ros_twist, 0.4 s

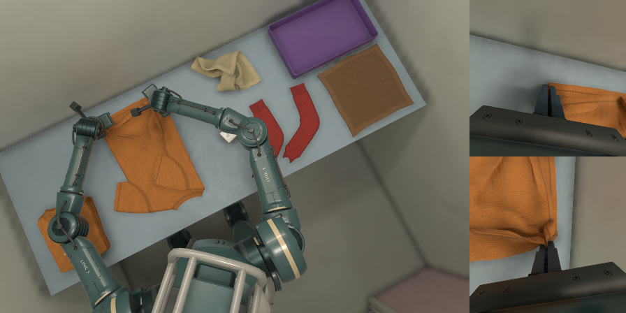R 659 -68 861, 39 14 -91, 88 21 42, 3. L 682 145 832, 36 1 -93, 0 -100 -1, 4. Base. Camera 207 -154 2061, 12 -6 -99, -45 -89 0

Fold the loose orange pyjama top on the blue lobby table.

right_twist: {linear: {x: 0.007, y: 0.053, z: -0.020}, angular: {x: -0.07, y: -0.09, z: 0.48}}
right_gripper: {position: 0.004}
left_twist: {linear: {x: 0.000, y: 0.000, z: -0.008}, angular: {x: 0.00, y: 0.00, z: 0.00}}
left_gripper: {position: 0.004}
cmd_vel: {linear: {x: 0.000, y: 0.000}, angular: {z: 0.000}}
